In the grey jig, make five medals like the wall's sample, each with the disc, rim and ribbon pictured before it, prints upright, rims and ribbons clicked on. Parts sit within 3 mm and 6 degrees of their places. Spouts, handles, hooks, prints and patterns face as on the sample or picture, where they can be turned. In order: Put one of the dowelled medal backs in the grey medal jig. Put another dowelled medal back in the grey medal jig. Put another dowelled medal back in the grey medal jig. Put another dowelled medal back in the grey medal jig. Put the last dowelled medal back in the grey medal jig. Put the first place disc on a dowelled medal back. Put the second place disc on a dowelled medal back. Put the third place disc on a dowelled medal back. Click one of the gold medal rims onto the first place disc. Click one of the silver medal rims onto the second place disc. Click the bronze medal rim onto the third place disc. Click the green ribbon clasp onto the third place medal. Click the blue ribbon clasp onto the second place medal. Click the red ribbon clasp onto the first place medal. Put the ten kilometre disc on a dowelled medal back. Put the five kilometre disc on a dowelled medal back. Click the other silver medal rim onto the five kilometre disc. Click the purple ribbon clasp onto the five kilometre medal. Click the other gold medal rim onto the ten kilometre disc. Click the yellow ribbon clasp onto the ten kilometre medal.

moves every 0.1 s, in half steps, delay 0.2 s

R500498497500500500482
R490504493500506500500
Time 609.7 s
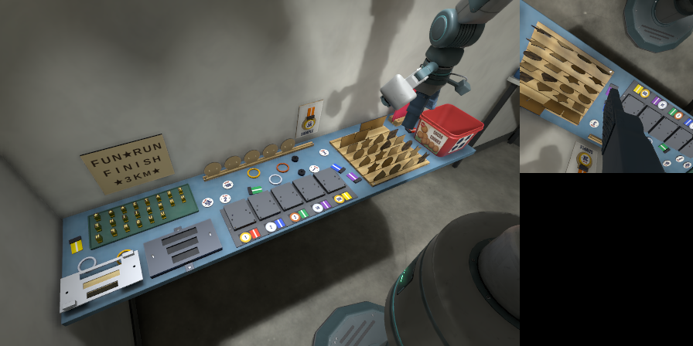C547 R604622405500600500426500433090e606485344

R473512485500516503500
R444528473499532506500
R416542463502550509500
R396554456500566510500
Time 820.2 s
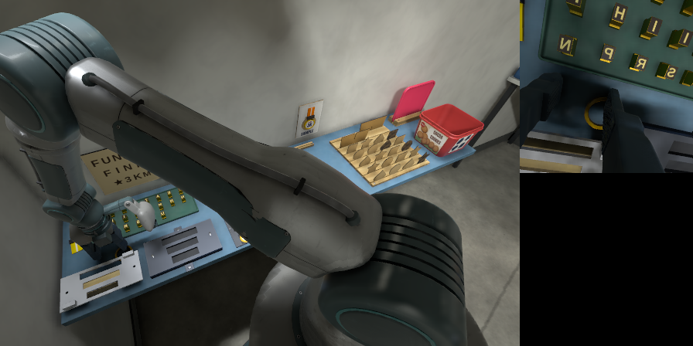C547 R400684347502599512591493542053e445539318

hold
hold
R504498499
R504490499
R506480501503500500500
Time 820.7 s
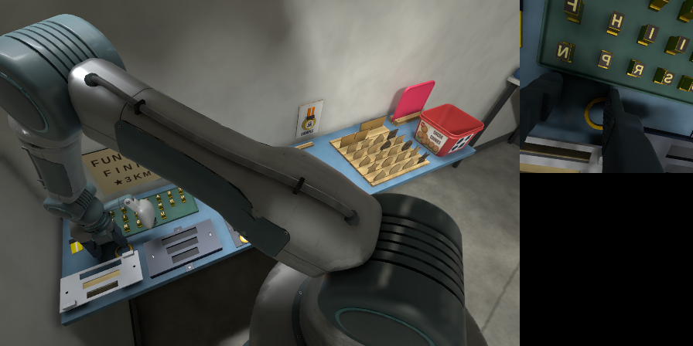C547 R399684348502599512591493542053e445540319

R508474501507500500500
R516476501513500500500
R518482501516500501500
R522488503517500502500
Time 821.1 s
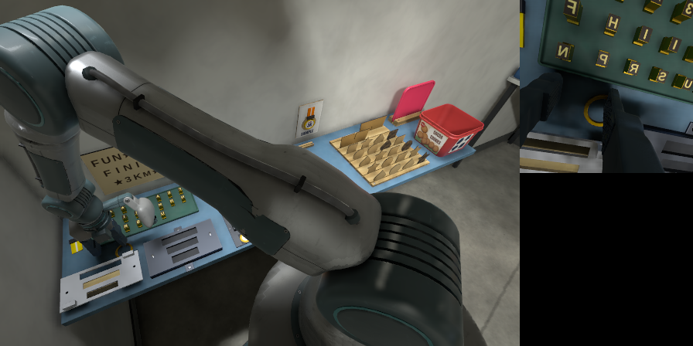C547 R400681348502599514591492541053e446537318

R522490503516500505500
R523494500514500505500
R522498499509500506500
R514502499
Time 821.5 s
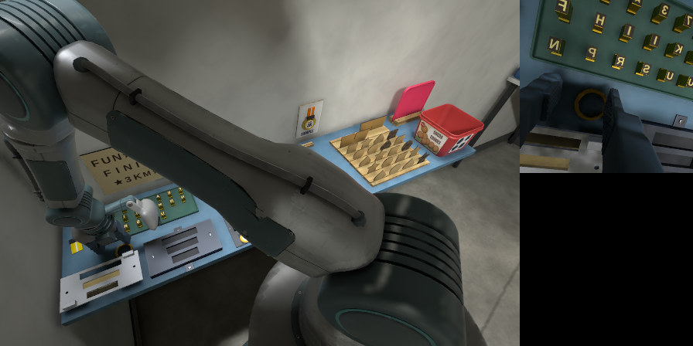C547 R404679348500597525591489540053e446533315

R510502500502502503500
hold
hold
hold
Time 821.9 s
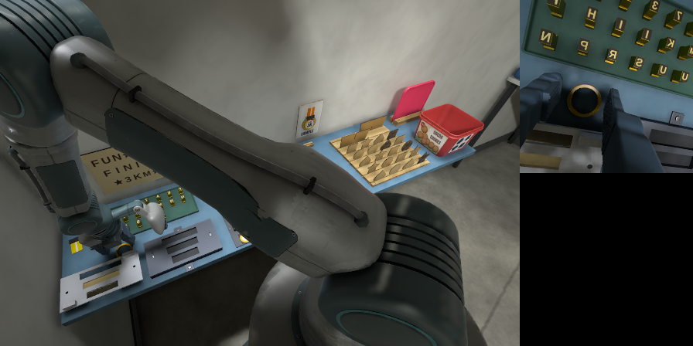C547 R407679348498596529591490540053e446531314

R502508499
R503518498500498500500
R503522498
R503518498
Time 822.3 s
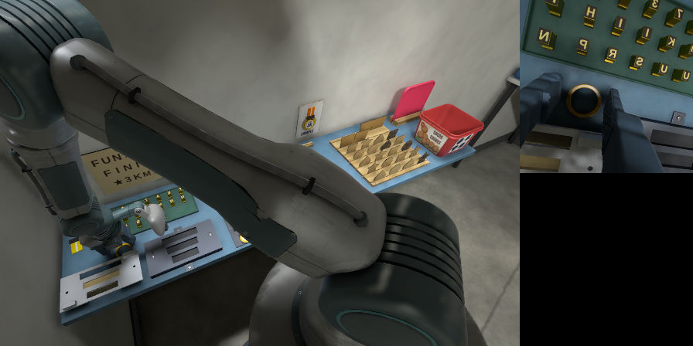C547 R407681348498596529591490539053e446532314

hold
hold
R503498500
hold
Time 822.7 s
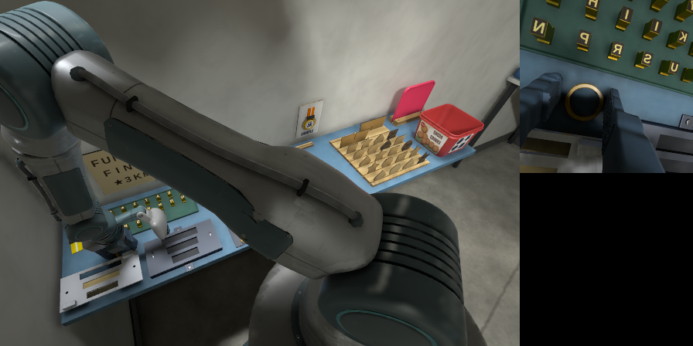C547 R407684348497596529591490540053e445535315

hold
R503498500500500500485
hold
hold
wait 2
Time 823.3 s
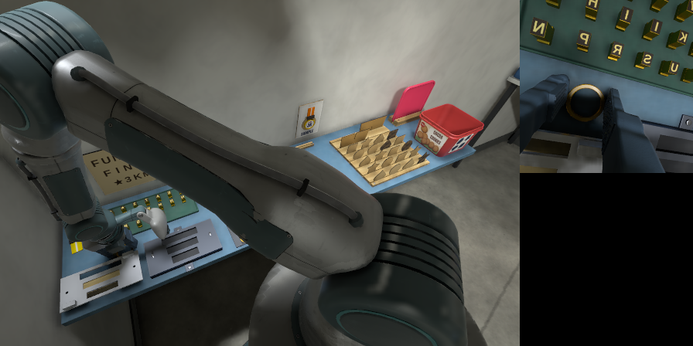C547 R407684348498596529591490540044e445535315

hold
R502488499500500500504
R502480499
R502468499
R506462501500502500500
R515452506500508500500
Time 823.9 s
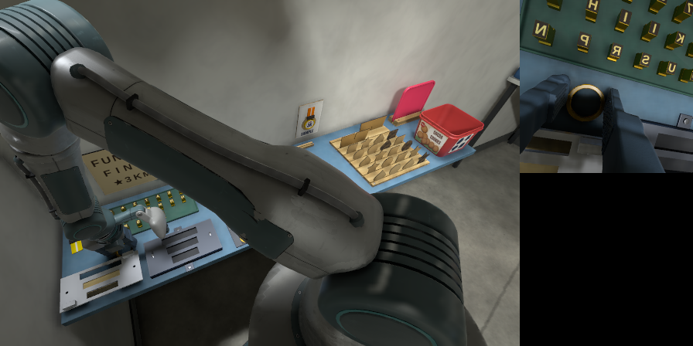C547 R407683348498596529591490540044e445534314

R533446517497518500500
R569454538496542501500
R607470557494568499500
R634488566494588499500
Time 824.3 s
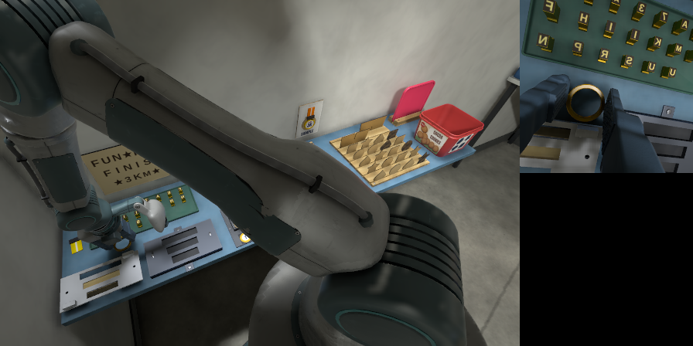C547 R409674349499596529593490535044e449526315

R645494565494596499500
R649498560494600499500
R646496552497602500500
R639496547499602498500
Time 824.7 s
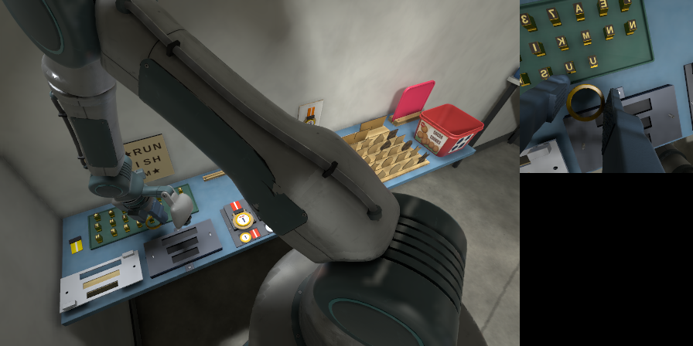C547 R433670362513597521598491481044e459521327

R634496541499602498500
R629496537499602498500
R626496532500602497500
R620496529500602497500
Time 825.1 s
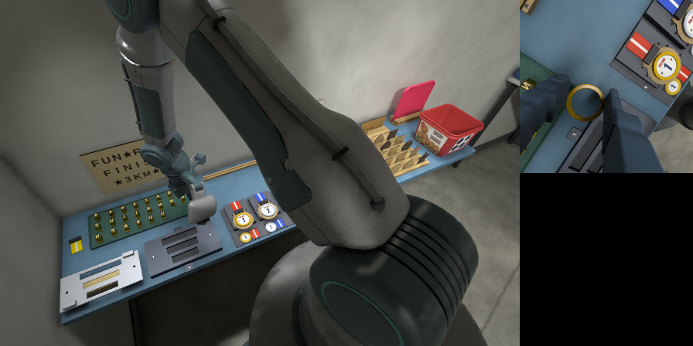C547 R461670372523597505560490421044e473519342

R615498528500602497500
R612496528500602497500
R607498529502602496500
R606498530501602494500
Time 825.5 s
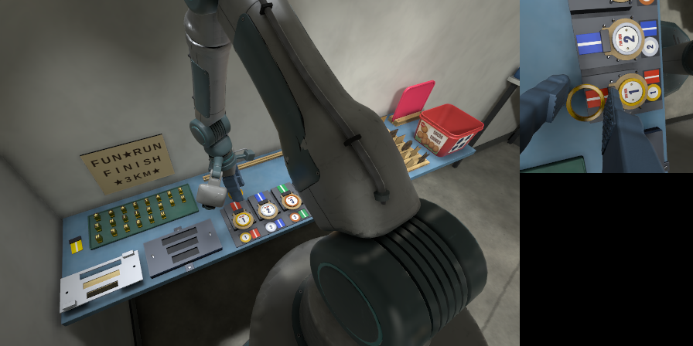C547 R486670379521597488492490401044e490519355

R606498533499602496500
R607498534500604497500
R608498536500604497500
R612498538500604497500
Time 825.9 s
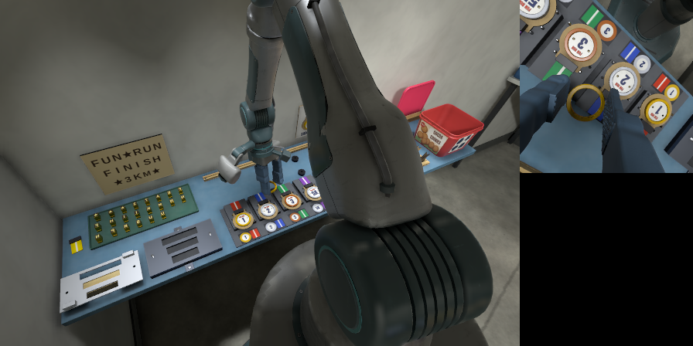C547 R507670385510596476428490432044e511521364

R617498541499604498500
R624502544500604500500
R627506544500600500500
R618516536500588500500
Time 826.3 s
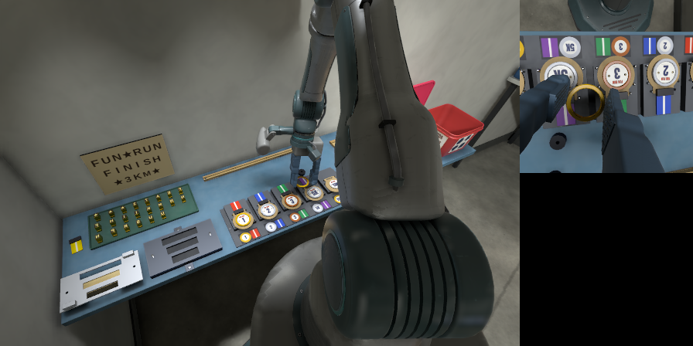C547 R530670393492596474400491499044e535523368

R599522527500572503500
R563524517501544502500
R530518507502520499500
R506510501
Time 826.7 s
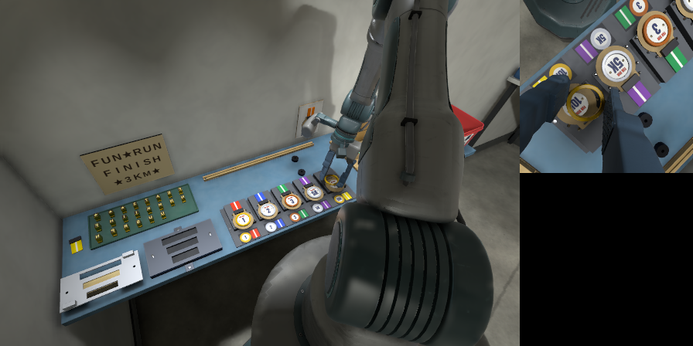C547 R554673402476596483420490559044e558529367

hold
hold
hold
hold
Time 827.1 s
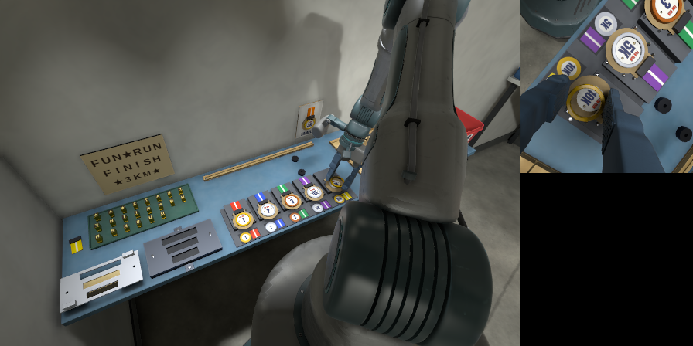C547 R558676403475596486425490566044e561531367

hold
R498498497
R496498495
hold
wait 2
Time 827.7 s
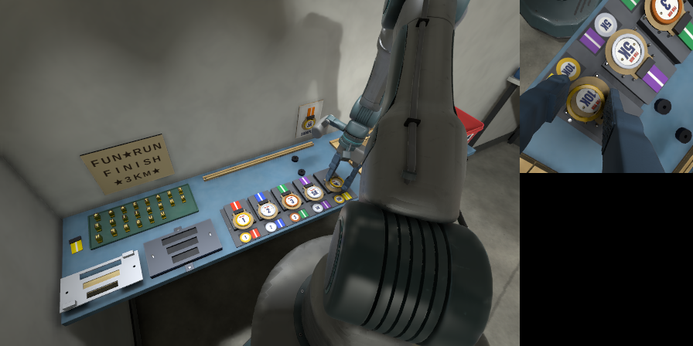C547 R557676402475596486425490566044e561531367

R497500500
R493504500
R493508498
R496510498
R500512497
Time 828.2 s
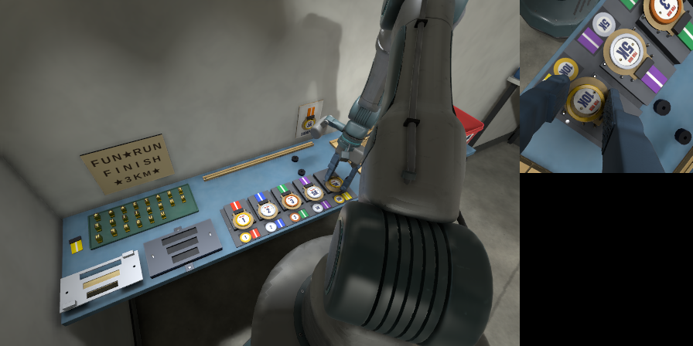C547 R556677403475596486425490566044e560532368

R500512497
R500502497
R499496498
hold
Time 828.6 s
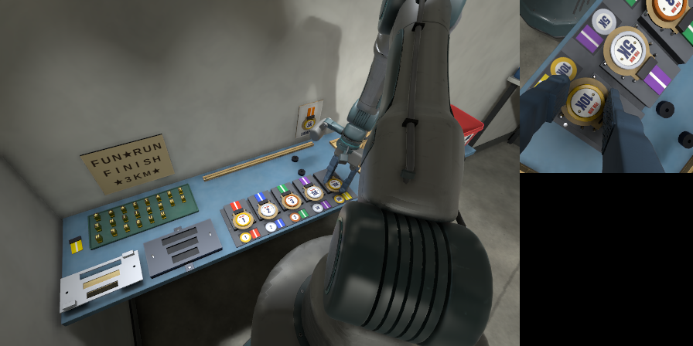C547 R556679403475596486425490566044e560534369

hold
hold
R499496498500500500510
R499496498500500500506
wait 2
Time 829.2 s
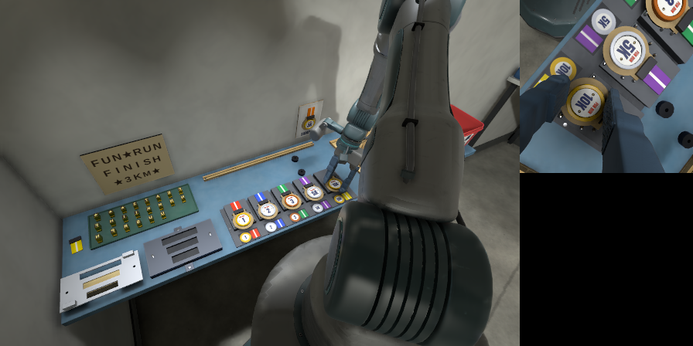C547 R556679403475596486425490566044e560533368

hold
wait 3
R500494500
R498486501
R498480501
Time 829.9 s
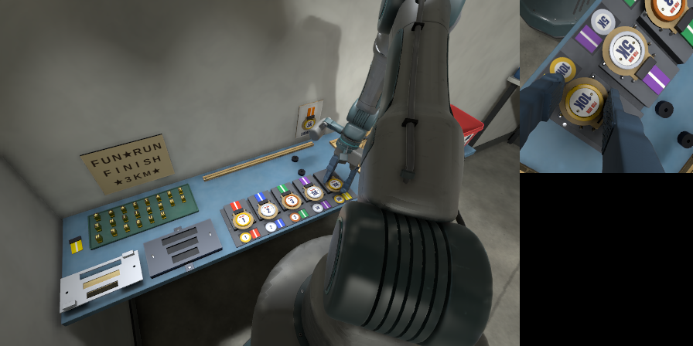C547 R556679403475596486425490566050e560533368

R499478498
R499482496
hold
hold
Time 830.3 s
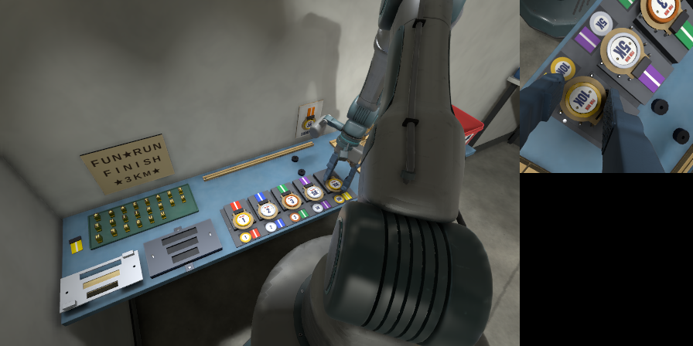C547 R556676403475596486425490566050e560531368

hold
R477484490500492503463
R448468475499482506500
R404452453499466508500
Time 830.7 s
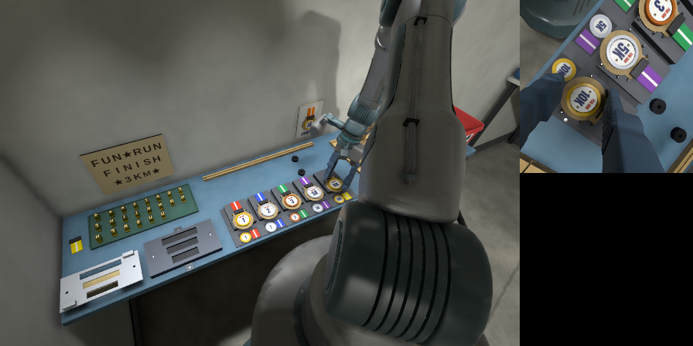C547 R556675403475596486425490566050e559530367

R372448432497454510500
R357458418497444512500
R360474413497442515500
R370486413498442517500
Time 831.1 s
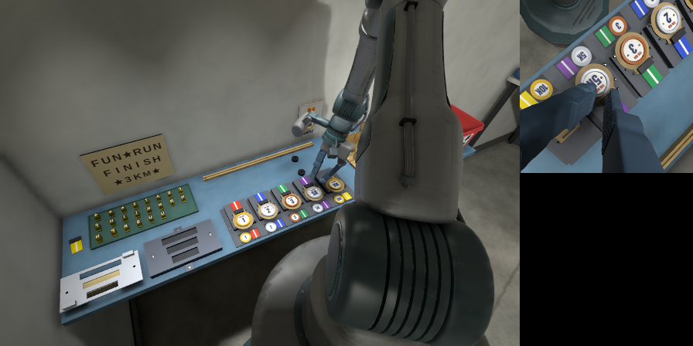C547 R539668395474594479414487549013e549522366

R380488416499442516500
R388488420502442516500
R394490425502442516500
R401494430503444518500
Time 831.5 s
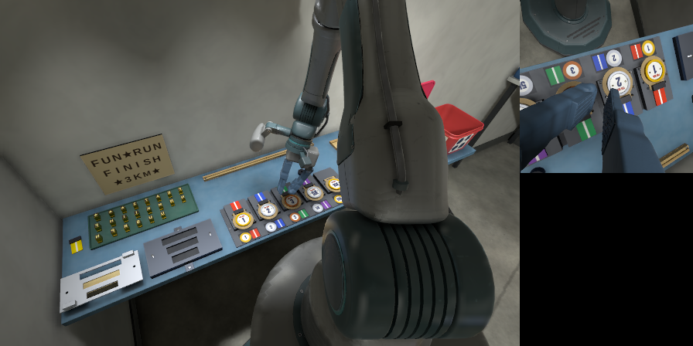C547 R513664378476592468403479511013e530516364

R404496437506446518500
R410498445506446518500
R412500451508446517500
R410502458509446518500
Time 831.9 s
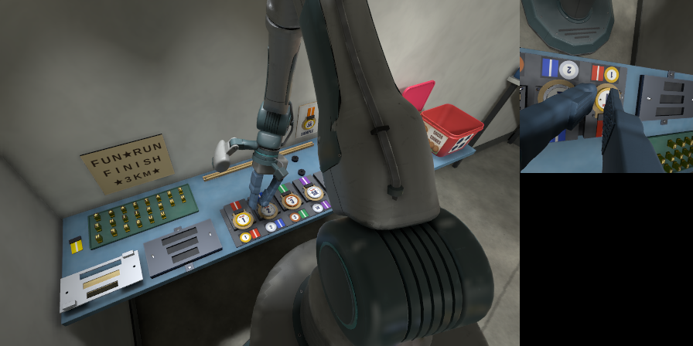C547 R492663364481591462409469472014e513514360

R409504464510446520500
R408506469511446521500
R406508476514448522500
R400508481514448522500
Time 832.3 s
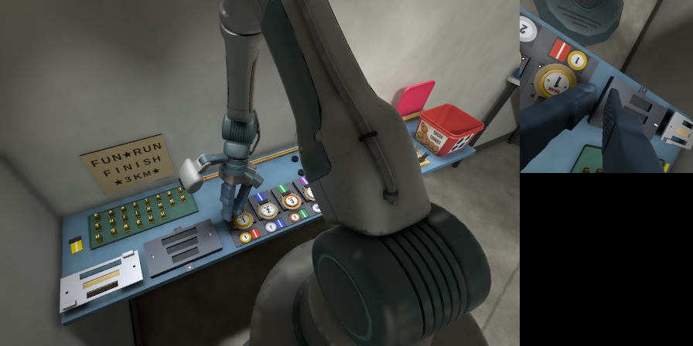C547 R475663355485591461431462439013e497514355

R395510485514448522500
R387510488515448523500
R383510492519450525500
R374510493521450527500
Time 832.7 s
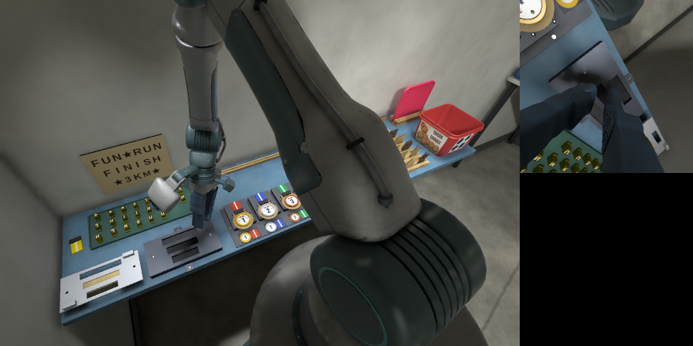C547 R455666351486592464464461415014e483517348

R367510494521450527500
R358506495521450527500
R351504496523450530500
R341504493524450532500
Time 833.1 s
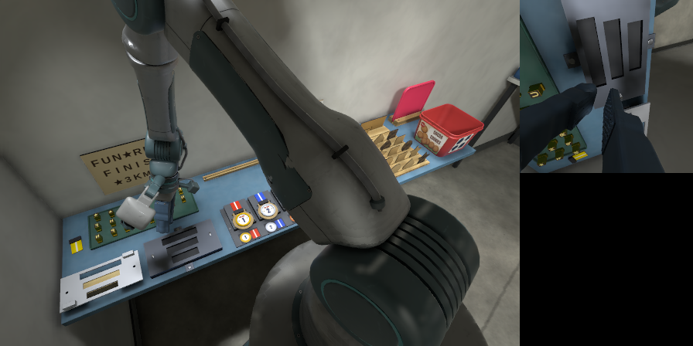C547 R430668349482594470503471404013e470521341

R335508488526452533500
R329512485526452533500
R333520482526456533500
R358524483520464530500
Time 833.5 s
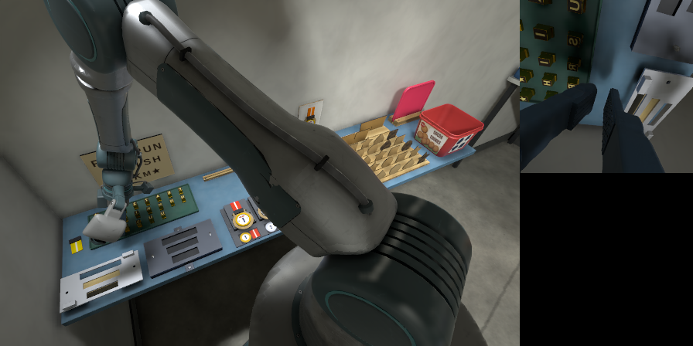C547 R398670347473593477541490409014e458529333

R396526486517474525500
R445522494509486516500
R480518500
R498508504
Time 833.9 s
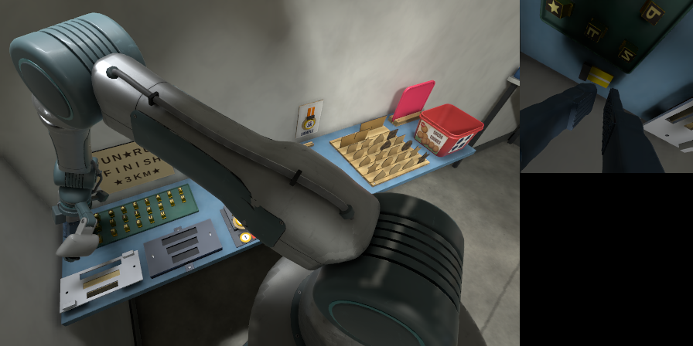C547 R369675343461590481564512424014e448543326

hold
hold
R503496500501500502500
hold
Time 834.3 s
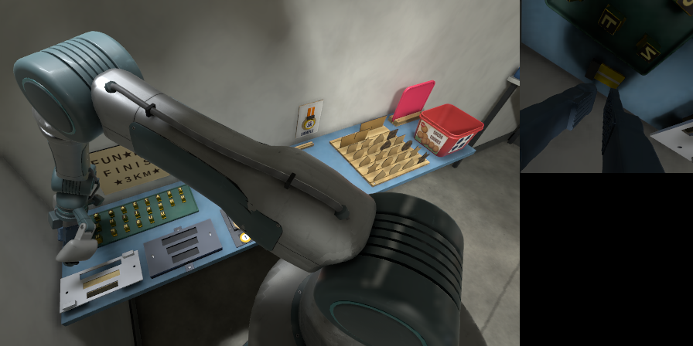C547 R366678343459589482565515426014e446546326

hold
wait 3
R506498501
hold
hold
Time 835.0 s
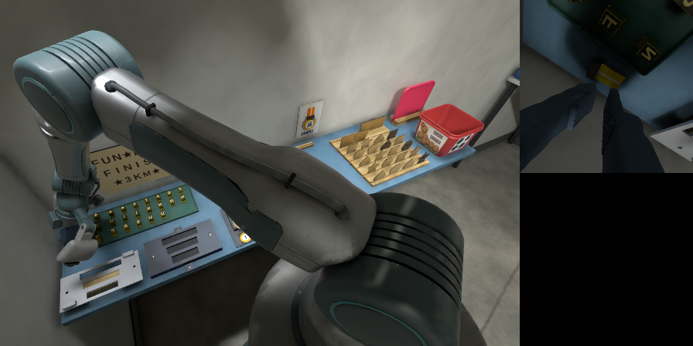C547 R366678343458589482565516426013e446546326

R503496500
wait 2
R494506505
R486514511
R486520511
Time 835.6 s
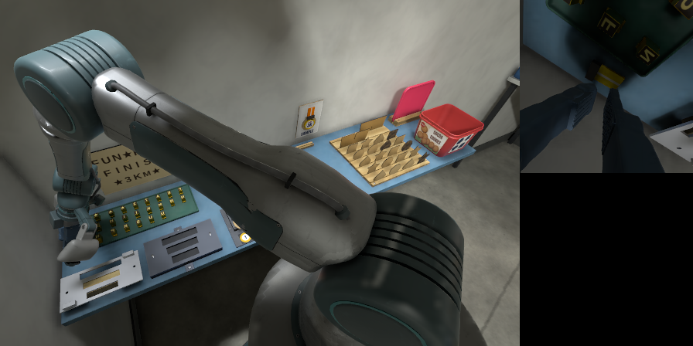C547 R366678344458589482565516426013e446547326

R492516506
R497512502
R500510500
R502504499
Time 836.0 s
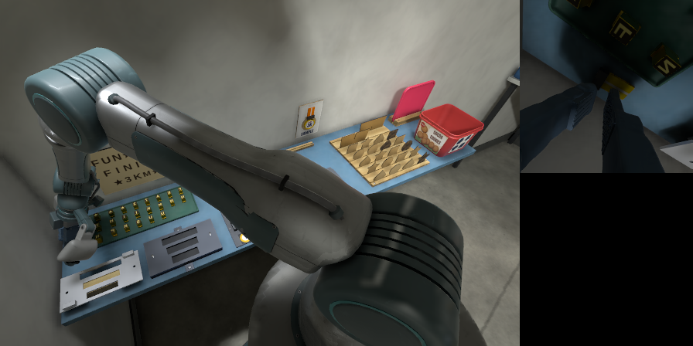C547 R364682345458589482565515426014e445552327

R505502496
R509502486
R515502473
R519502465
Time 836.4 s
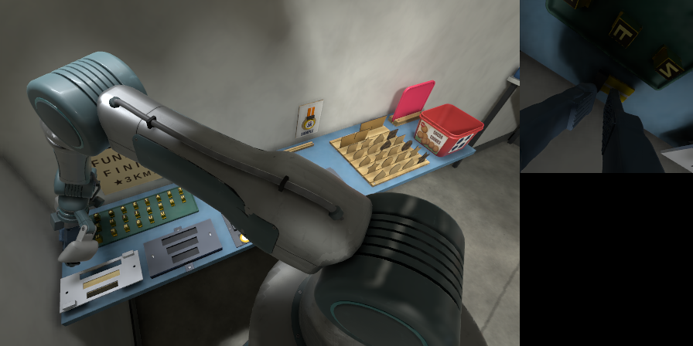C547 R364683345458589483565516426014e445553327

R519502463
R521502461
R522502463
R523502465
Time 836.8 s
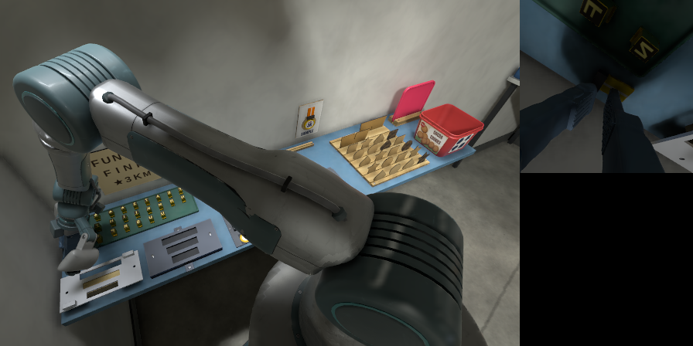C547 R366683339458589483565516426013e445549325

R524502466
R531502471
R534502479
R538502491
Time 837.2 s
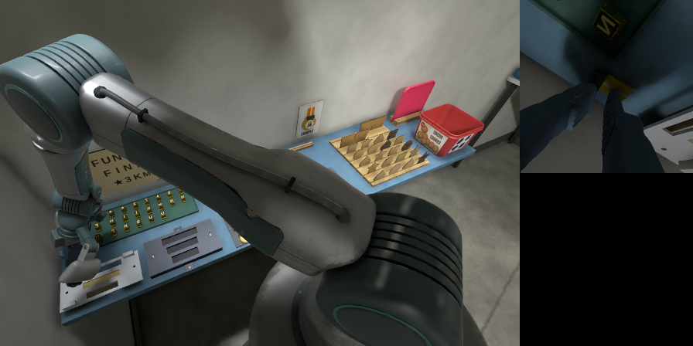C547 R370683333458589483565516426014e444546322

R540502502
R541502511
R537502512
R526502508
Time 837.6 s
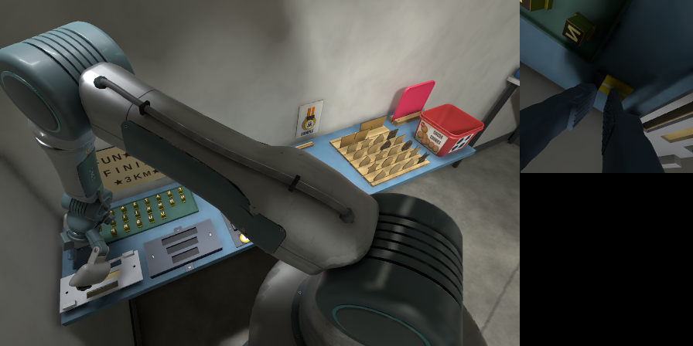C547 R377683332458589482565516426014e446542322

hold
hold
hold
R504492499500502500525
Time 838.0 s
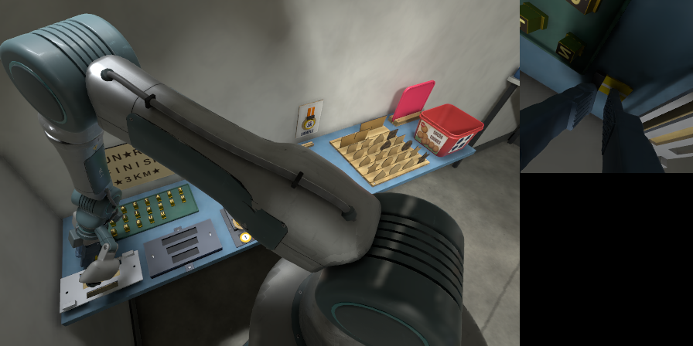C547 R380683333458589482565516426013e447541325

R504484499500500500500
R500474503503492500500
R496472505506482501500
R492476509508466501500
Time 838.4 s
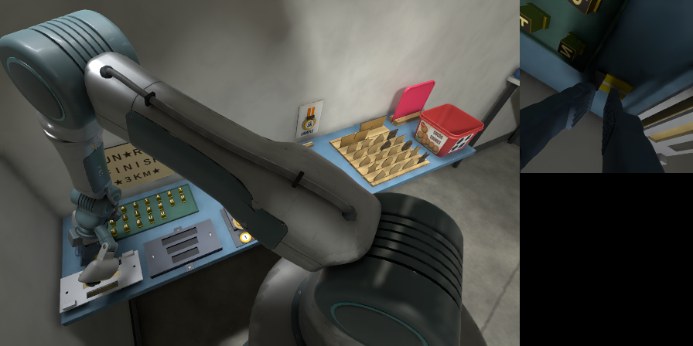C547 R381681333458589482565516426023e447540324

R493484510513452500500
R499492511518444497500
R504498509519440495500
R511502504521438491500
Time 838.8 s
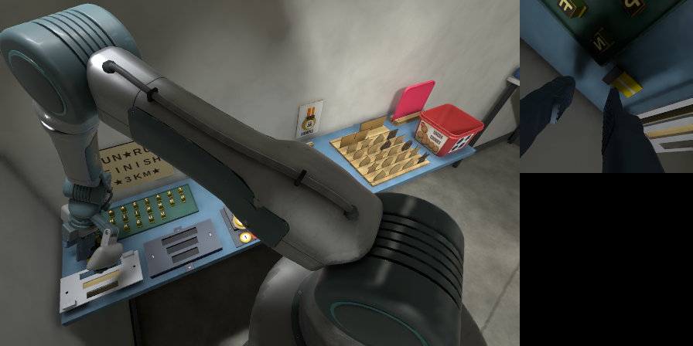C547 R379678335463590478582521447039e448539325

R518502504523438487500
R521502501523438485500
R525504503525436483500
R526504505527436479500
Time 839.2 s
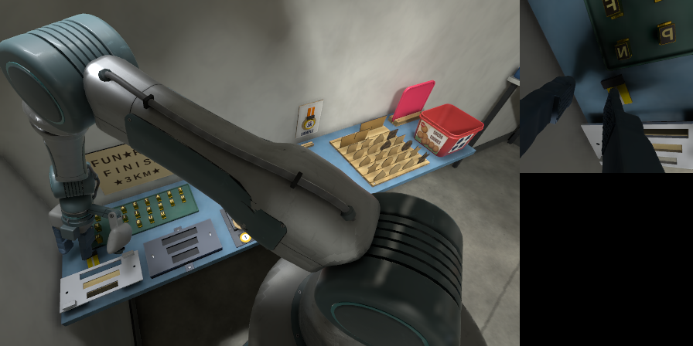C547 R381678336479596480598519489038e447541324

R525502503529436478500
R519498505529442478500
R515498503525450481500
R508498504520466487500
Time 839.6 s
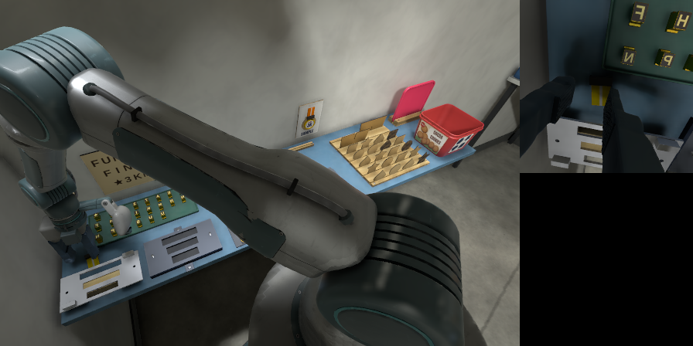C547 R385679337499600492593503536039e444543319

R506502501512480493500
hold
hold
R503496500
